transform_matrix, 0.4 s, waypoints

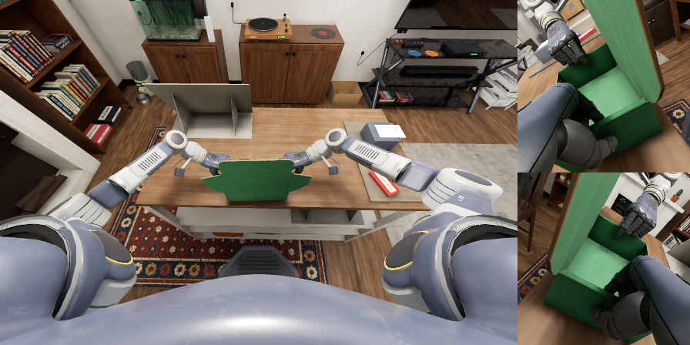R 409 -108 873, -16 22 -96, 1 98 22, 0, tips 17 38 123, 16 57 124, 7 46 62, -10 43 55, -22 42 51. L 402 123 872, -17 -22 -96, -3 98 -21, 0, tips 17 -36 123, 17 -55 124, 6 -45 62, -10 -43 56, -22 -42 51. Base. Head 0 60. Camera 69 0 1484, 52 0 -86, 0 -100 0
right matrix: -0.987 0.009 -0.158 0.409 -0.027 0.975 0.219 -0.108 0.156 0.221 -0.963 0.873; gripper: 0.000; thumb: 0.017 0.038 0.123; index: 0.016 0.057 0.124; middle: 0.007 0.046 0.062; ring: -0.010 0.043 0.055; little: -0.022 0.042 0.051
left matrix: -0.985 -0.035 -0.166 0.402 0.002 0.976 -0.216 0.123 0.170 -0.213 -0.962 0.872; gripper: 0.000; thumb: 0.017 -0.036 0.123; index: 0.017 -0.055 0.124; middle: 0.006 -0.045 0.062; ring: -0.010 -0.043 0.056; little: -0.022 -0.042 0.051
base: 0.000 0.000 0.000
head: 0.001 1.047

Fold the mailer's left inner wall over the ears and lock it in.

right matrix: -0.984 0.014 -0.175 0.407 -0.023 0.978 0.208 -0.107 0.174 0.209 -0.962 0.877; gripper: 0.007; thumb: 0.016 0.030 0.123; index: 0.016 0.064 0.124; middle: 0.007 0.046 0.063; ring: -0.011 0.043 0.056
left matrix: -0.983 -0.060 -0.172 0.403 -0.021 0.975 -0.220 0.125 0.181 -0.213 -0.960 0.876; gripper: 0.008; thumb: 0.017 -0.028 0.123; index: 0.017 -0.063 0.124; middle: 0.006 -0.045 0.063; ring: -0.010 -0.042 0.057; little: -0.021 -0.042 0.051
head: 0.004 1.046
